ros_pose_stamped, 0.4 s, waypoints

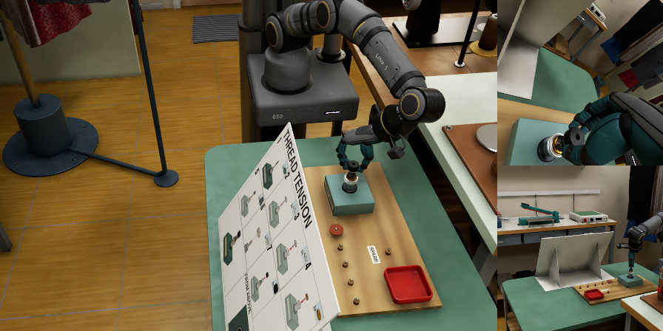R 511 67 119, 0 0 -100, -62 -78 0, 17, tips 12 23 104, 20 52 105, 5 53 105. Base. Camera 1277 -230 840, -74 7 -67, 11 99 -2
pose: {position: {x: 0.5108, y: 0.0674, z: 0.1186}, orientation: {x: -0.945, y: 0.328, z: 0.000, w: 0.002}}
gripper: {position: 0.0173}
thumb: {thumb_x: 0.0119, thumb_y: 0.0226, thumb_z: 0.1040}
index: {index_x: 0.0200, index_y: 0.0521, index_z: 0.1053}
middle: {middle_x: 0.0045, middle_y: 0.0528, middle_z: 0.1050}
base: {forward: 0.0000, left: 0.0000, turn_left: 0.000}

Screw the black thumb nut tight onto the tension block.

pose: {position: {x: 0.5096, y: 0.0682, z: 0.1189}, orientation: {x: -0.881, y: 0.472, z: 0.006, w: 0.001}}
gripper: {position: 0.0021}
thumb: {thumb_x: 0.0136, thumb_y: 0.0370, thumb_z: 0.1006}
index: {index_x: 0.0185, index_y: 0.0436, index_z: 0.1025}
middle: {middle_x: 0.0045, middle_y: 0.0460, middle_z: 0.1021}
base: {forward: 0.0002, left: 0.0003, turn_left: 0.000}
